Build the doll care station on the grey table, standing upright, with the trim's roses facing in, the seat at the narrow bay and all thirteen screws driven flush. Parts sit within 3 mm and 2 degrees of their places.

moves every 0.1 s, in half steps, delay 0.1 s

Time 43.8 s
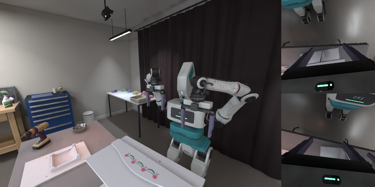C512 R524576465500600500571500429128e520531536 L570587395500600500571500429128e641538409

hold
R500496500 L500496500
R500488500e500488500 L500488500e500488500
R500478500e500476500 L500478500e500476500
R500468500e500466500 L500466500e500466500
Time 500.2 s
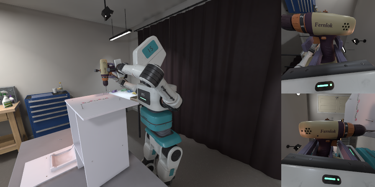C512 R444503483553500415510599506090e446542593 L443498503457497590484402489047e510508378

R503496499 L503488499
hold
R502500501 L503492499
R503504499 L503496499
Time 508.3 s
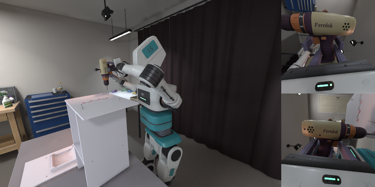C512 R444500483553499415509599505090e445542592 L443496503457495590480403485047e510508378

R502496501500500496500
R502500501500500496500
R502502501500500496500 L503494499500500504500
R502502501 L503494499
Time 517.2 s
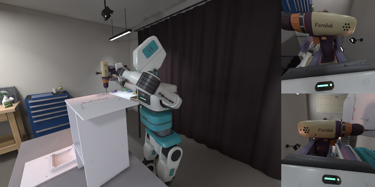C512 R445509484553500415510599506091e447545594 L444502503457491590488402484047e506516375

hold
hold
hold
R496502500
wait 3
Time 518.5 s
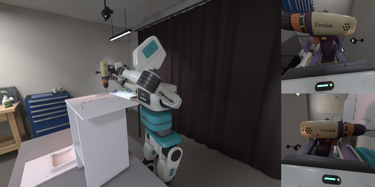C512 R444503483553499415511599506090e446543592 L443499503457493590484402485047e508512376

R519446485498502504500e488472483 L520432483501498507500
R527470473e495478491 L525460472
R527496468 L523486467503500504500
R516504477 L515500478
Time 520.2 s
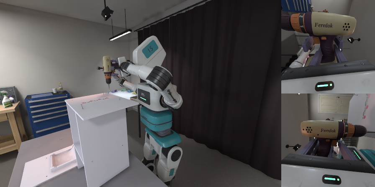C512 R453498477552499415509599505090e445540591 L452493496457491590487402483047e517511370

hold
R503500499
hold
hold
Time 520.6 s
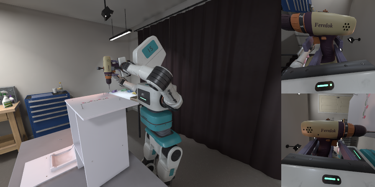C512 R452498477552499415509599505090e445540591 L452493496457491590487402483047e517511370

hold
L504496502
R504502502 L504498502
R504504502 L504500502
R502506501 L502500501
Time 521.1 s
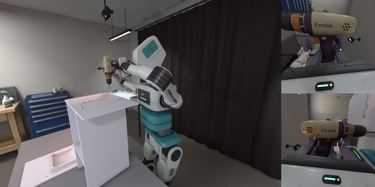C512 R453499477552499415509599505090e445540591 L452494496457491590487402483047e517511370

R502506501 L502500501
R502506501 L500502500
R503506499 L502502501
R501506498
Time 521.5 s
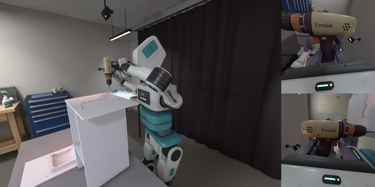C512 R453500477552499415509599505090e445541592 L452495496457491590487402483047e517512370

L502498501
R500500500 L498496499
R497498501 L496494500
R493496501 L493492501
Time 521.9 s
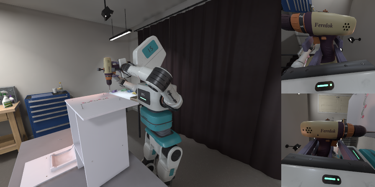C512 R452500477552499415509599505090e445541592 L452495496457491590487402484047e517512370

R491496500 L491492500
R491496500 L489492499
R491496500 L489494499
R489498499 L488494501
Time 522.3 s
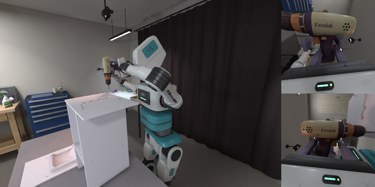C512 R451500477552499415509599505090e445541591 L450495496457491590486402484047e516511371

R489500499 L488496501
R489500499 L488496501
R491500500 L493494501
R496500500 L496492500
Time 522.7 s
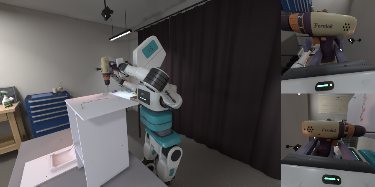C512 R448500477552499415509599505090e444540590 L447495496457491590486402484047e514512371

L498494499
R500498500 L501492498
R507490499 L507486499
R513484500 L513480500
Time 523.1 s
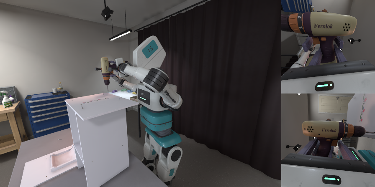C512 R448499477552499415509599505090e444540590 L447494496457491590487402483047e514512371

R513488500 L513482500
hold
hold
hold
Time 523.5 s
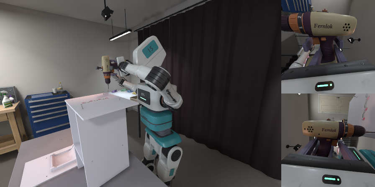C512 R449497477552500415509599505090e444540590 L449492496457491590487402484047e516511372

L502494501
hold
hold
hold
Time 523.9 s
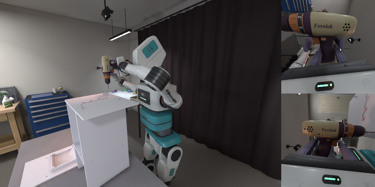C512 R449497477552499415509599505090e444540590 L449492496457491590487402483047e515511372

hold
hold
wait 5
R502500501500496500500 L501496503
R501502503500494500500 L498496504497500501500
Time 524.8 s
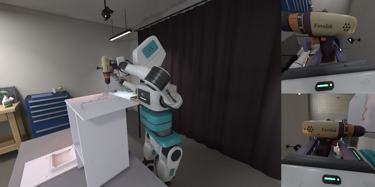C512 R449497477553499415509599505090e443539589 L449492496457491590487402483047e515511372

R499502502501494503500 L496498505
R501504503501494503500 L496496503497500501500
R501504503500494500500 L498498504497500501500
L498496504
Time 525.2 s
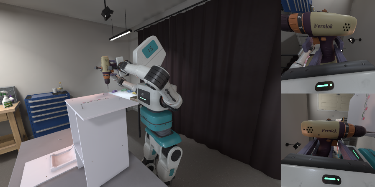C512 R449498478556500417508600506090e442539588 L448493497457492590487402485047e515510372

R502500501500498500500 L500498504497500501500
hold
hold
hold
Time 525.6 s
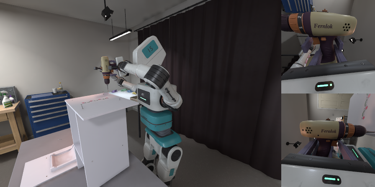C512 R449498478558500418508600506090e442539588 L447493498457493590486402486047e515509373

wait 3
R502502501 L503496499
L503498499
R502504501 L502500501
R503506499 L502500501
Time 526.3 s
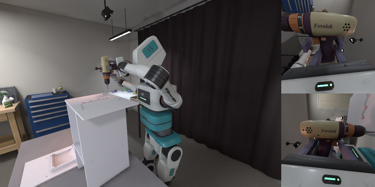C512 R449499478558500418508600506090e442539588 L447494497457493590487402486047e515510373

R503508499 L502502501
R500508500 L502502501
R500504500
hold
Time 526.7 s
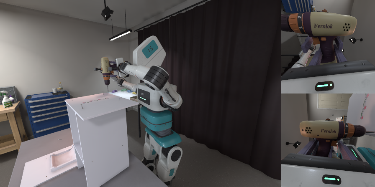C512 R449500478558500418508600506090e442540588 L447495498457493590487402486047e514510373

R501500503 L501496503500500500500
R500500504 L500496504
R499500506 L500496504
L500496504
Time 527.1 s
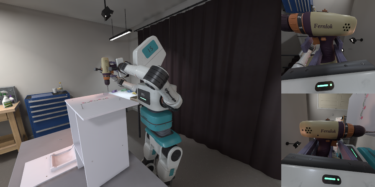C512 R449501478558500418508600506090e442540588 L447495498457493590487402486047e514510373

R501500503501500498500
L499496502503500499500
hold
hold
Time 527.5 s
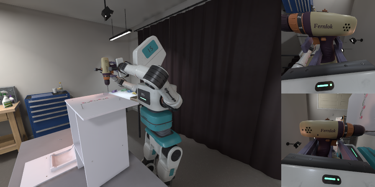C512 R448501479558500418509599506090e443541589 L447495498457493590486402486047e514510374

L502498501
hold
hold
hold
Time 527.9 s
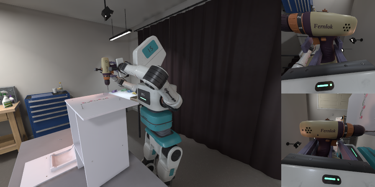C512 R449501479558500418509599506090e443541589 L447495499457493590487402486047e514510373

R500500500
hold
R498500499
hold
hold
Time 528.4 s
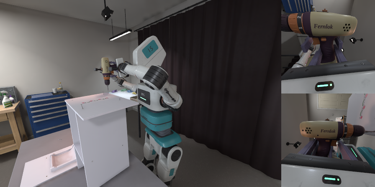C512 R448501479558500418509599506090e442541589 L447495499457493590487402486047e514510373

hold
R500500500501500498460
R500500500501500498460
R500500500500500500460
hold
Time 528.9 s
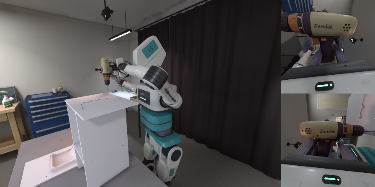C512 R448500479558499418509599506074e442540589 L447496499457493590487402487047e514510373

R501508498502500501460
R499514497504498497490
R496514494504500497490 L498496499501500498500
R497514496504500495490 L499494502
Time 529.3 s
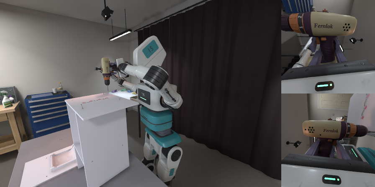C512 R449499480558500419508600505060e442540589 L447496498457493590487402486047e514510373

R500514496504500497490 L502496501
R500516496 L502498501
R500516496 L504498502
R500516496 L504500502501500498500
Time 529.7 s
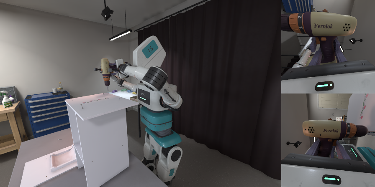C512 R448501479558500419509599506060e442541589 L447497498456493590486402485047e513511373

R499518497 L504500502
R500518496 L504500502
R500520496504502495500 L502502501502502496500
R500520496 L502502501
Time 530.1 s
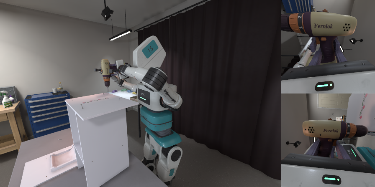C512 R448502479558500419508599505060e443541589 L447499498457493590486402485047e512512373

R500522496 L502504501
R499522497 L502504501
R497520496 L502502501
R497520496 L500502500
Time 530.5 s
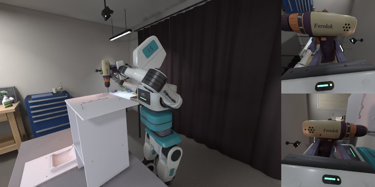C512 R449503479558500419508600505060e443542590 L447500498456493590486402485047e512513372

R497520496 L500502500
R497520496 L502502501
R496520498
R496518500 L502500501
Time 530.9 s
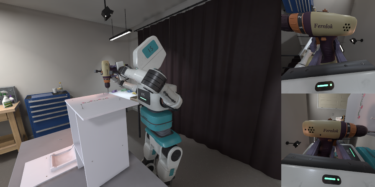C512 R448505480558499419508600505060e443542590 L447501498456493590486402485047e512514372

R495518502 L503500499
R494518504 L503500499
R493518505 L503500499
R489520504504502495500 L503502495
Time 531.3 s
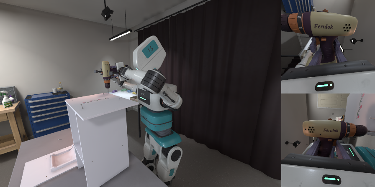C512 R449505480559500419508600506061e443543590 L446502499456492589487402485047e511514372

R489522504 L504504493
R487524503
R496500498500500500500 L496496498500500500500
hold
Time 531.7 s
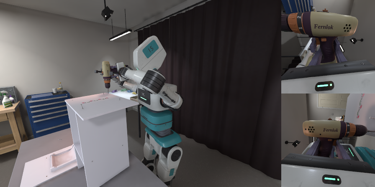C512 R449506480559500419507600505060e444543590 L447502500456492589488402485047e510514372

hold
hold
R499502497
hold
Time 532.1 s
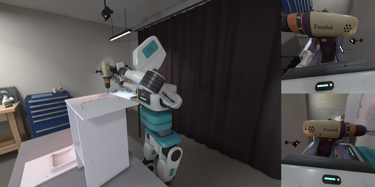C512 R449505480559500419507600506060e443543590 L446502500456491589488402485047e510515372

R501500498500500500500
hold
hold
hold
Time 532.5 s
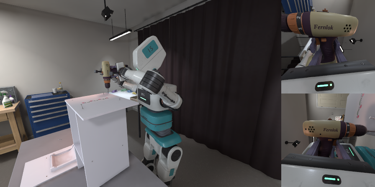C512 R449505480559501420507600506060e443542590 L446502500455491589488402484047e510515372

R501500498500500500530
hold
hold
hold
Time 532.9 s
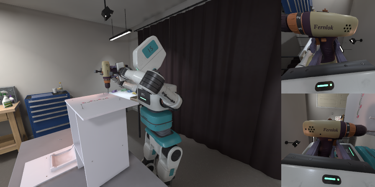C512 R448506480559501420507600507075e443542590 L446502499456491589488402485047e510515372

hold
hold
hold
hold
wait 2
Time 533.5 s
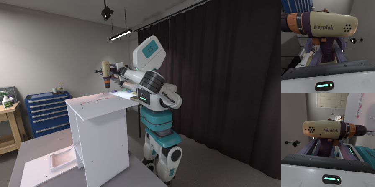C512 R448505480559501419508600506090e443542590 L446502500456492589488402485047e510515372

hold
R503500499498502499500
hold
R502500501499500502500
hold
